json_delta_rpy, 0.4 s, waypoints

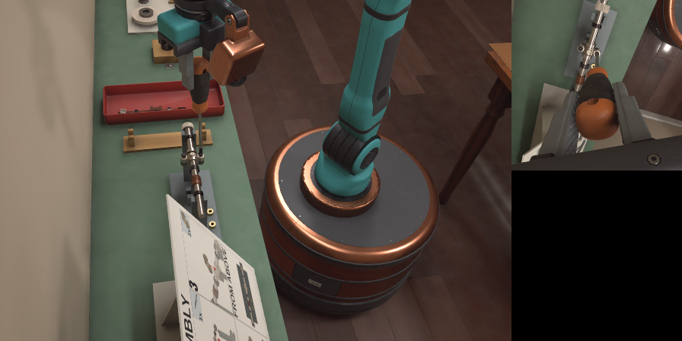R 601 214 1178, 0 0 -100, -93 -37 0, 31. Camera 783 827 1684, -29 -59 -75, -93 36 8

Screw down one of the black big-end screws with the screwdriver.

{"arm": {"position": {"x": -1.7, "y": -0.4, "z": -1.3}, "rotation": {"roll": -0.1, "pitch": 0.1, "yaw": -39.6}, "grip": 0.00}}
